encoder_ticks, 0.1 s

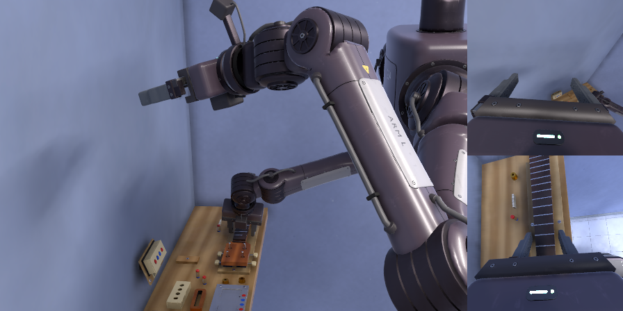R joints 2 32 -18 85 12 -81 -82, 472 -431 886, 12 -53 -84, -99 -2 -12, 54. L joints 24 67 21 139 -67 -4 -69, 473 194 1428, 80 -53 -29, -54 -84 5, 110. Torso joints 898. Base. Camera 260 1003 1592, 15 -94 -31, -99 -15 -3
2074,2411,1838,3020,2182,1130,1118,54,2317,2810,2289,3630,1287,2007,1260,110,898,0,0,2048

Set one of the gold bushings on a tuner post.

2066,2418,1853,3054,2176,1105,1113,54,2317,2810,2289,3630,1287,2007,1260,110,898,0,0,2048
